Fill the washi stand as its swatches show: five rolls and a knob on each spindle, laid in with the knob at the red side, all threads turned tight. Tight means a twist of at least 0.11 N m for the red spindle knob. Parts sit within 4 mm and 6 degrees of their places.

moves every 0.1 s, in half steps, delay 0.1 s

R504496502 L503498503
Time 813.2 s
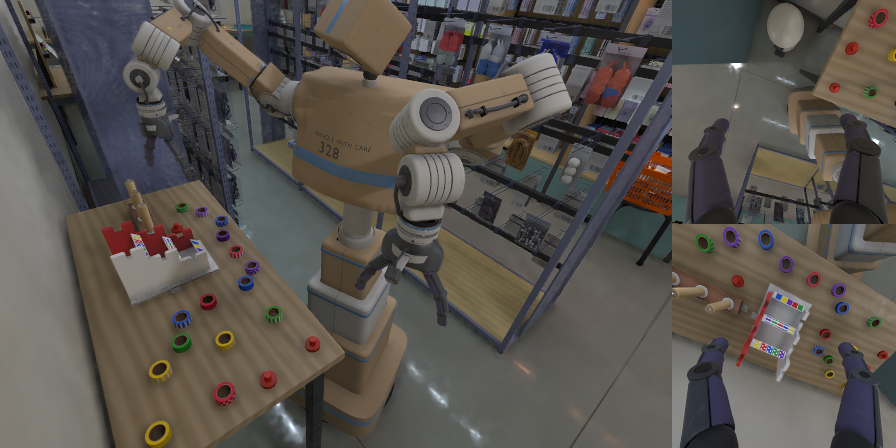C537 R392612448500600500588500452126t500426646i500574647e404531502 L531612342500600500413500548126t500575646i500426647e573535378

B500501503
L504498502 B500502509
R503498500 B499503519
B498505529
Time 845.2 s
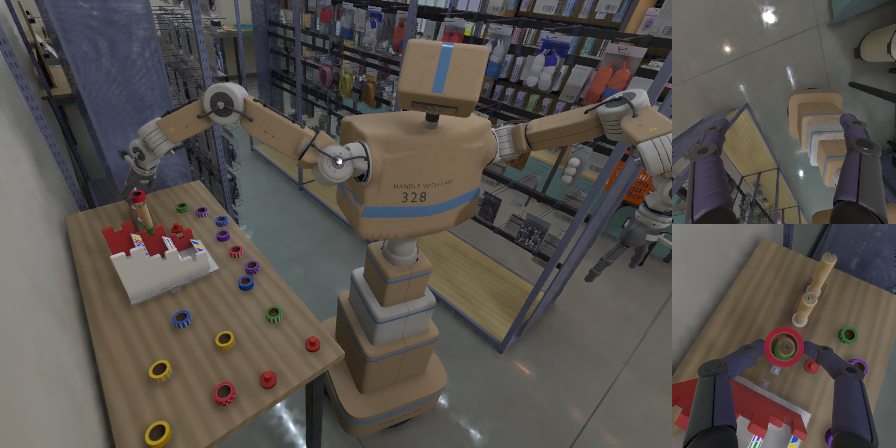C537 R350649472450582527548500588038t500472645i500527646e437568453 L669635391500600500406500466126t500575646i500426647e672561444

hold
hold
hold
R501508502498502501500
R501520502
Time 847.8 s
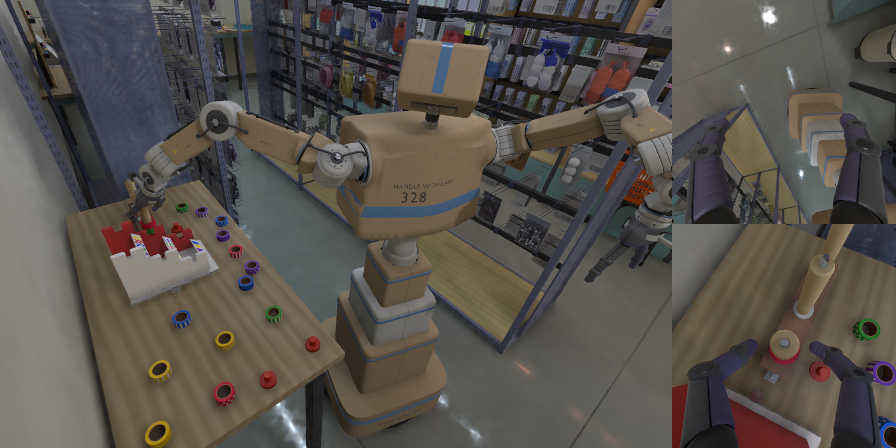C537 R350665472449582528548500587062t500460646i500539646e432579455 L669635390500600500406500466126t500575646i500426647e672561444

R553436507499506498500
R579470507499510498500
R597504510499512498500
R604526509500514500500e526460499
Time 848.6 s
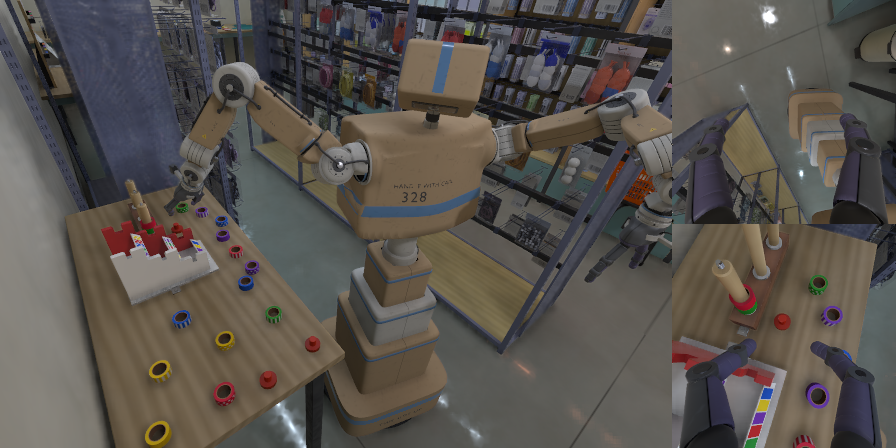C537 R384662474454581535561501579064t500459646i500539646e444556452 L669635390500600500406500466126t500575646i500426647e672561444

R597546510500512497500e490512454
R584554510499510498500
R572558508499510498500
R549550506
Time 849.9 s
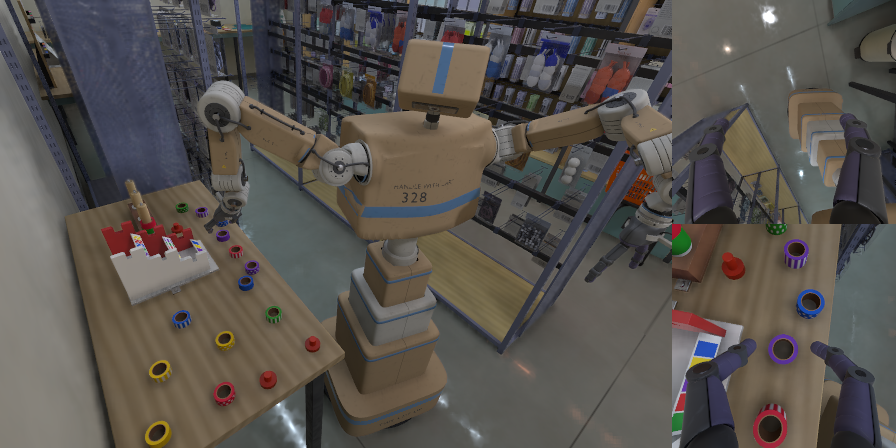C537 R409680476458582539569501572063t500459646i500539646e437566441 L669635391500600500406500466126t500575646i500426647e672561444

R501536502t500505500i500495500
R501538502t500505500i500495500
R501530502i500495500
R501520502t500504500i500495500
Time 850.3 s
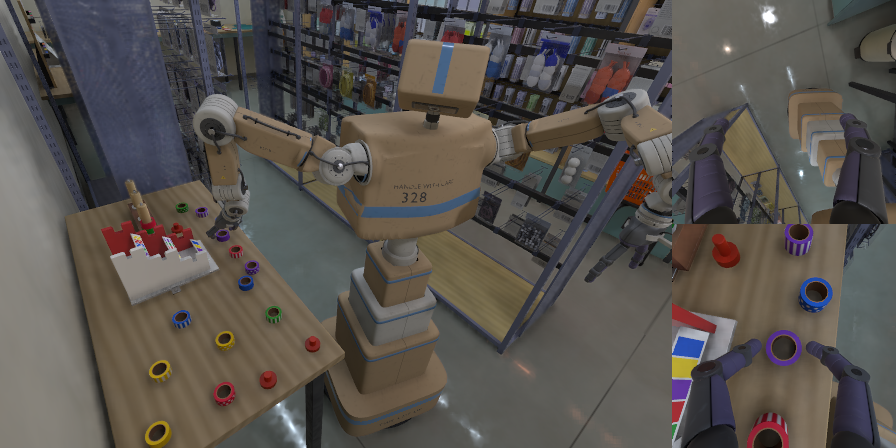C537 R409687476458582539569500572050t500466646i500533646e434573439 L669635390500600500406500466126t500575646i500426647e672561444

R503508503502500499500t500504500i500496500
Rt500504500i500496500
R500496503500500500500t500504500i500496500
Rt500501500i500499500
R500494503t500503500i500494499
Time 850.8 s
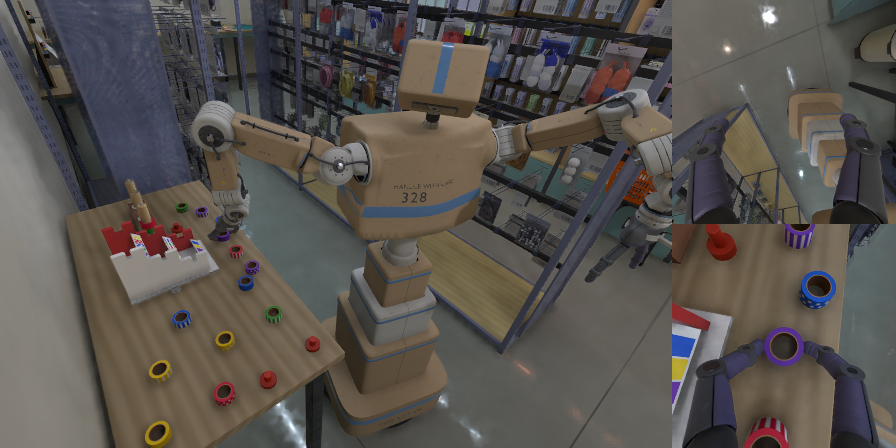C537 R409689476459582540569500572041t500471646i500529646e432576437 L669635390500600500406500466126t500575646i500426647e672561444

R497480503t500507498i500488497
R490460501500498500500t500511497i500483495
R474438501500496500500i500485496
R456422501500494500500t500511497i500484495
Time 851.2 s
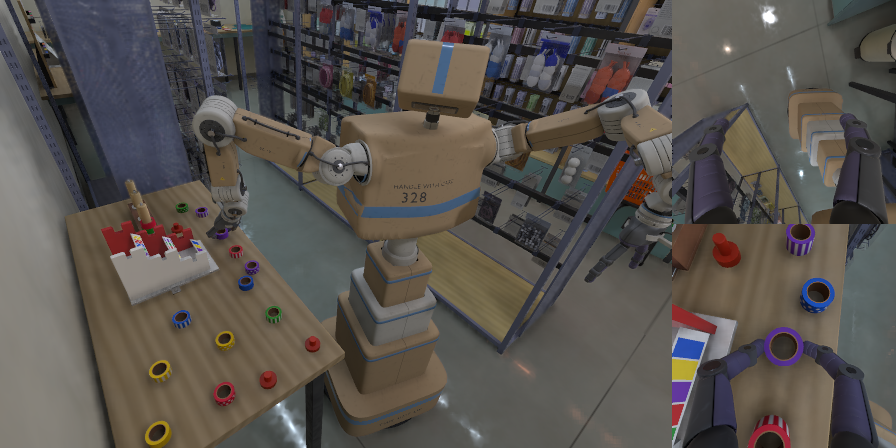C537 R407686476459582540569500572039t500472646i500527646e434572438 L669635390500600500406500466126t500575646i500426647e672561444

R442414499500492500500i500484496e541430523
R431418498498492501500
R418428496498490501500
R408438496500488500500
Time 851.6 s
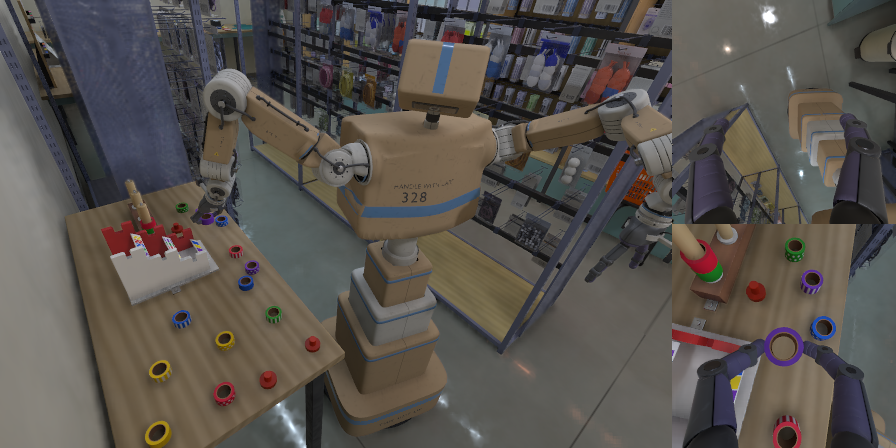C537 R396669475456582538565500576038t500472646i500527646e442558443 L669635391500600500406500466126t500575646i500426647e672561444

R404446495500486500500
R402450496498486501500
R402452496498488501500
R404454498498488501500
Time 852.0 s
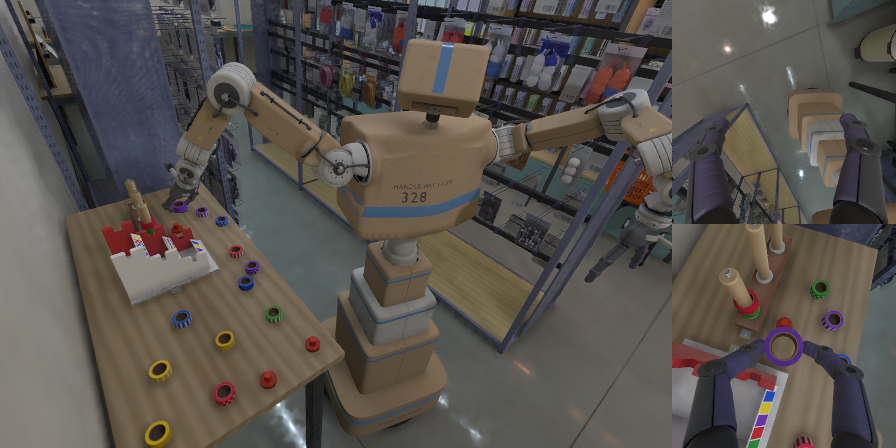C537 R376658474453582533558500581038t500472646i500527646e443556444 L669635390500600500406500466126t500575646i500426647e671561444

R408460496498488501500
R411466497501488502500
R432482497501490502500
R456498498500494503500
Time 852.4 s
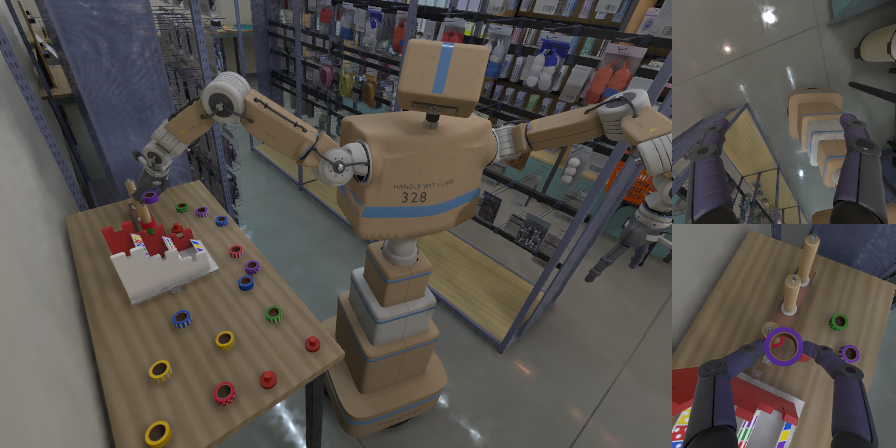C537 R356650473451582529551500586038t500472646i500527646e439563444 L669635391500600500406500466126t500575646i500426647e672561444

R477502501
R493500504498498501500
hold
hold
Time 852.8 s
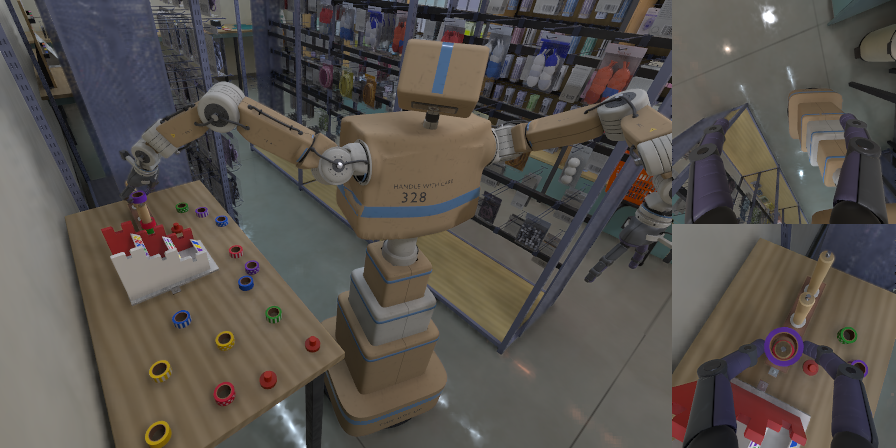C537 R350650472450582527548500587038t500472646i500527646e436567445 L669635391500600500406500466126t500575646i500426647e672561444

R500498503501500502500
hold
hold
R503510503
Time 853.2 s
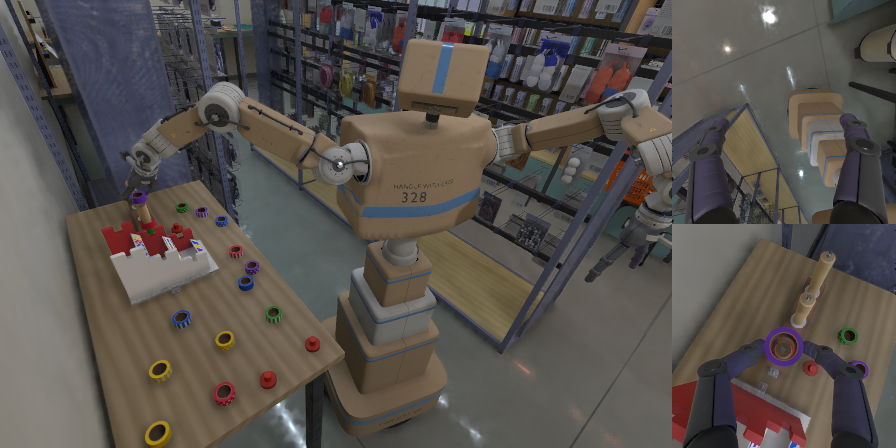C537 R349650472449582528548500588038t500472646i500527646e436567445 L669635391500600500406500466126t500575646i500426647e672561444

R503522503
R501530502
R500536500
R501552502
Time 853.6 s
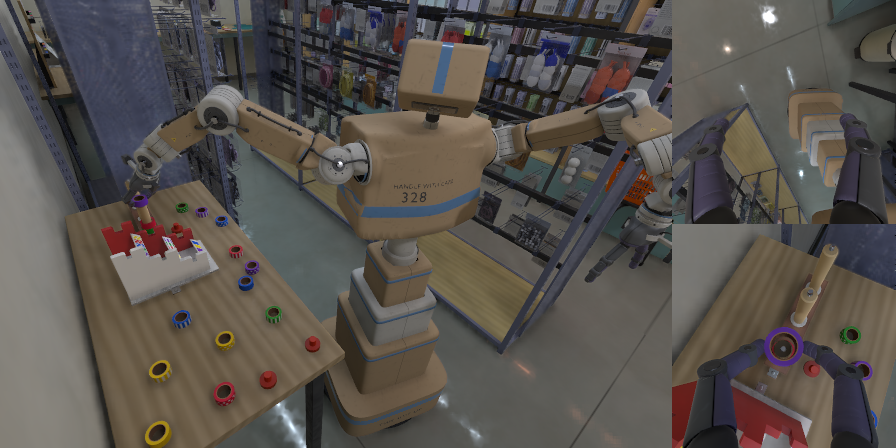C537 R349655472449582528548500588038t500472646i500527646e435570445 L669635391500600500406500466126t500575646i500426647e672561444

R503566503
R501562502500500500500e483544511
R501550502e487538516
R503526503
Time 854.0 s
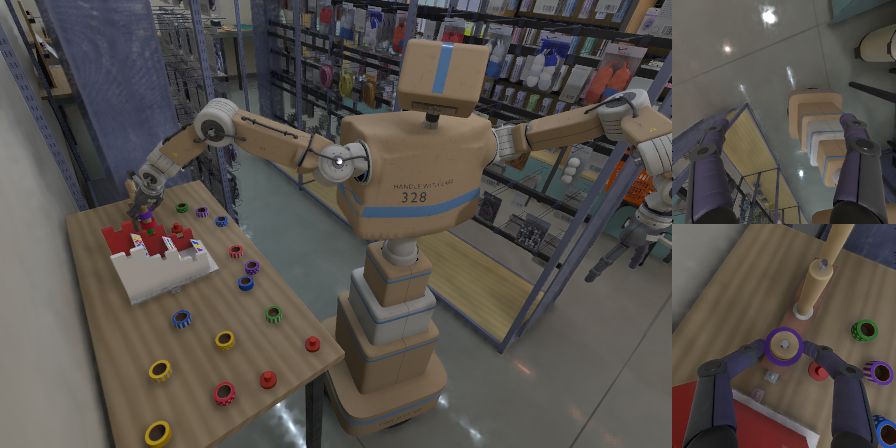C537 R349667472450582528548500588038t500472646i500527646e432578446 L669635390500600500406500466126t500575646i500426647e672561444

hold
hold
hold
R500496503t500508498i500488497
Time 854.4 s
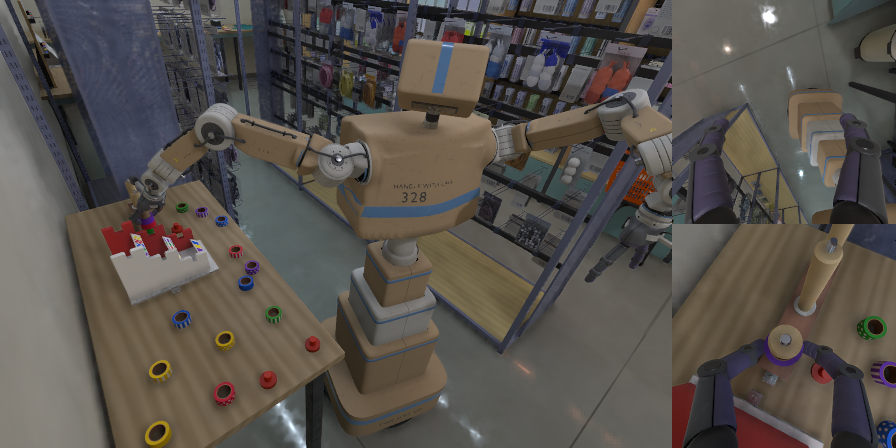C537 R350671472450582528548500588038t500472646i500527646e431580448 L669635391500600500406500466126t500575646i500426647e672561444

Rt500503499i500496499e500502506
R501494502t500499500i500501500
R503488503t500497500i500503500e501496507
R503472503t500495500i500505500e505484506
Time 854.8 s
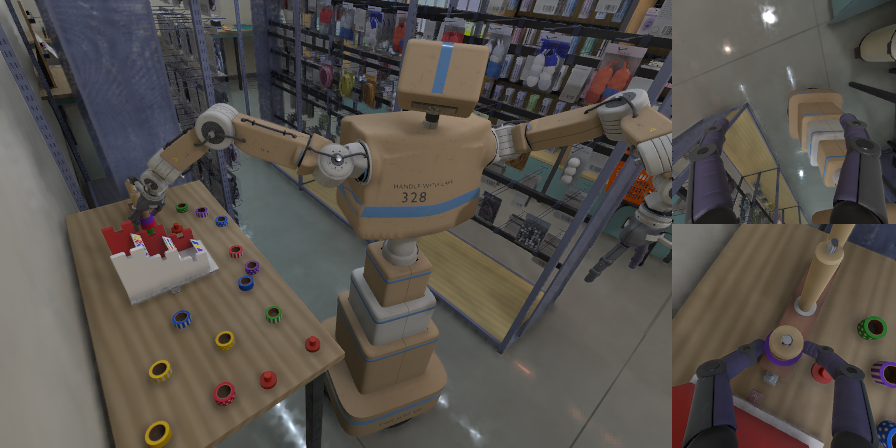C537 R349671472450582528548500588041t500471646i500528646e431580448 L669635391500600500406500466126t500575646i500426647e672561444

R501452502t500488500i500513500e508472504
R502426499t500491500i500510500
R501408489500496500500
R502412459500486500500
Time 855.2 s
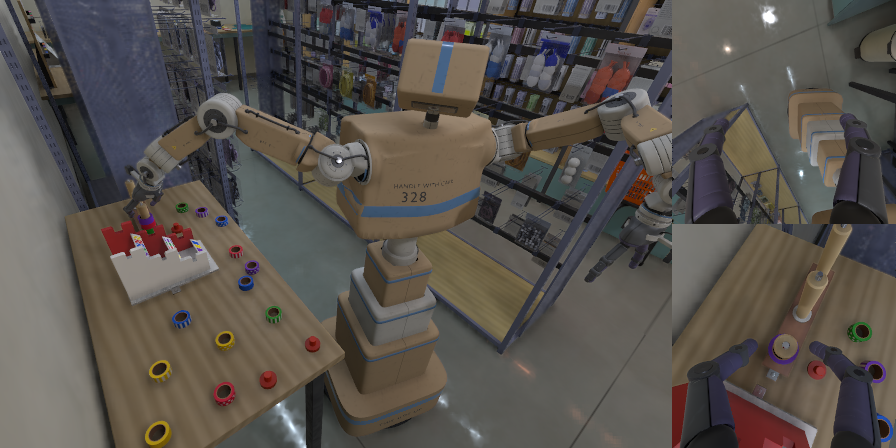C537 R349659472449582528548500588062t500460646i500539646e433574449 L669635391500600500406500466126t500575646i500426647e672561444

R503432426501478502500
R507446405500472503500
R510458400500470503500
R511468399500468503500
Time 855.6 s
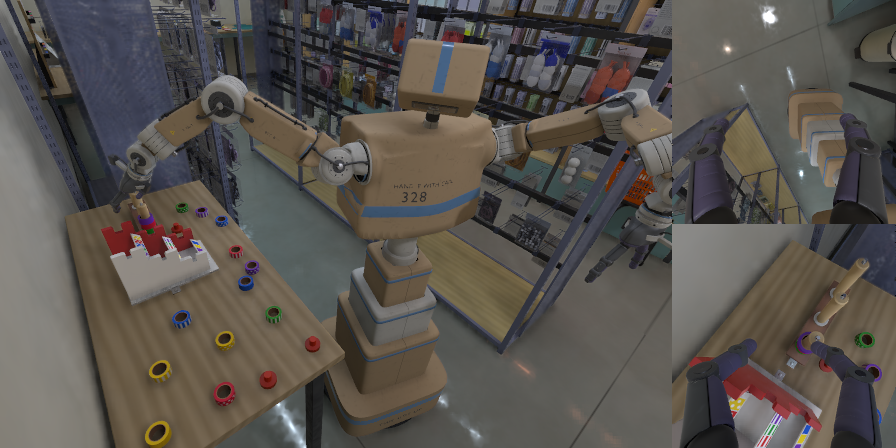C537 R350646455444581520533500594063t500460646i500540646e439562444 L669635390500600500406500466126t500575646i500426647e672561444

R515478393500466503500
R518488394500466506500
R522496395500466506500
R526500394498464504500
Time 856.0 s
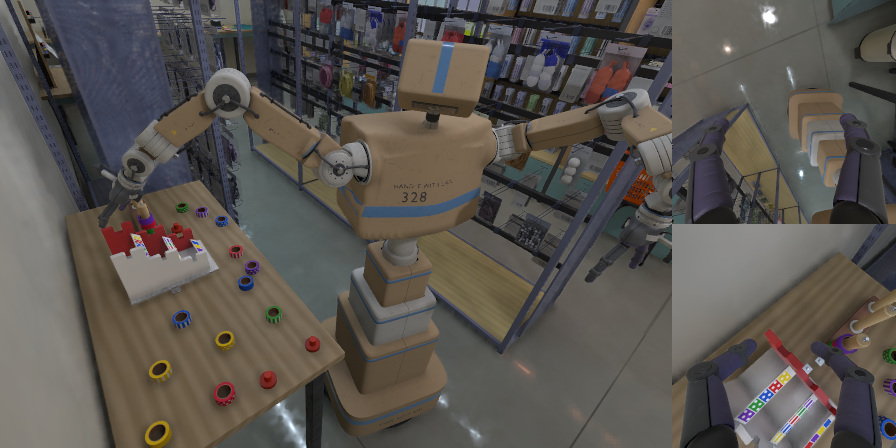C537 R353642432439579506509499600064t500460646i500540646e443557437 L669635390500600500406500466126t500575646i500426647e672561445

R529500397498464504500
R531500398498464504500
R534500398498464504500
R537502401497466503500
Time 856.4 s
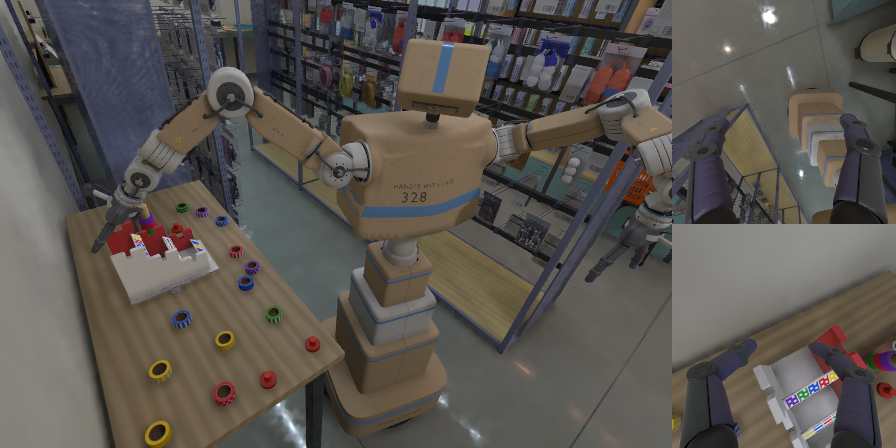C537 R358643409437577490483499599064t500460646i500540646e445555432 L669635390500600500406500466126t500575646i500426647e672561445

R540506401497464503500
R544516403498464504500
R548528408498466504500
R547534410497466503500
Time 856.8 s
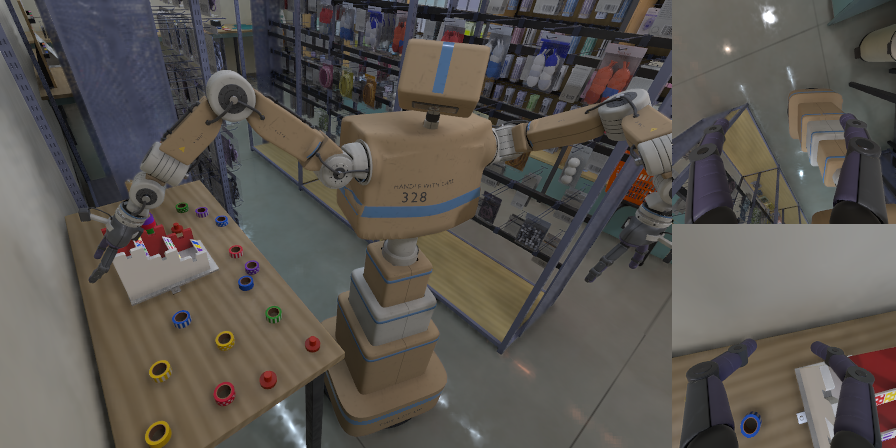C537 R367646387439575473459499591064t500460646i500540646e446555427 L669635390500600500406500466126t500575646i500426647e672561445

R550536413497466503500
R552536416495466504500
R555536417495466504500
R558536417495468504500
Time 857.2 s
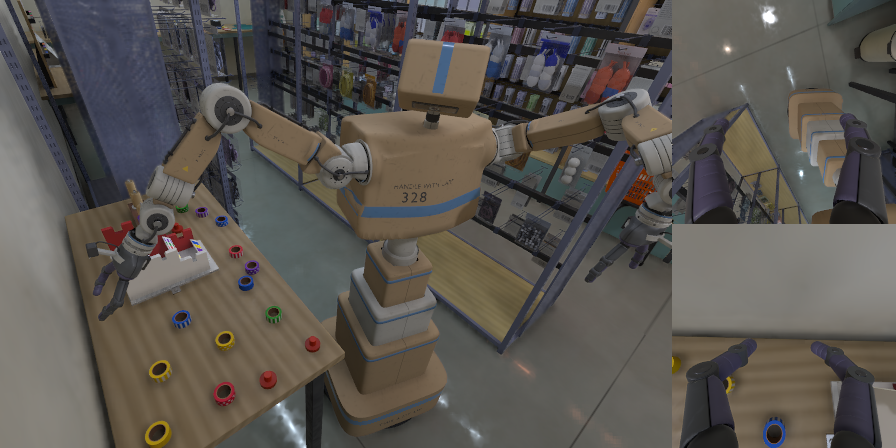C537 R377654367446573458438500579064t500460646i500540646e444560422 L669635390500600500406500466126t500575646i500426647e672561445

R561536417497468503500
R565536419496466501500
R566534423496466501500
R570536425496466501500
